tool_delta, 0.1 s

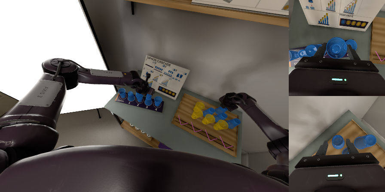R 651 679 366, 55 81 21, 36 0 -93, 60. L 37 605 463, 28 83 49, 87 0 -49, 68. Base. Camera 1562, 0 83 56, 100 0 0

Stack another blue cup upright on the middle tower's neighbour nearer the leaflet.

R500501500 L498498512500500500499 B500500500
